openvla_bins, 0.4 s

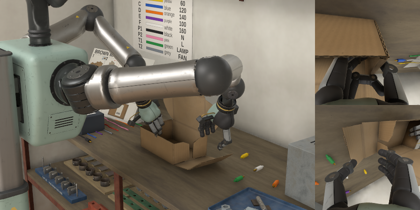R 189 111 1710, -16 71 69, -52 -65 55, 52, tips 0 -36 145, 23 34 147, 0 34 146, -23 35 146. L -4 106 2000, 30 76 58, -59 -33 74, 5, tips 0 16 148, 23 -6 142, 0 -6 147, -23 25 82. Base. Camera 1591, -1 -96 -30

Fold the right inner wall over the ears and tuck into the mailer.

141 169 104 154 112 165 107 128 128 128 128 128 128 128 128 128 128 128 128 128 128 128 128 128 128 0 128 128 128 128 128 128 128 128 128 128 128 128 128 128 128
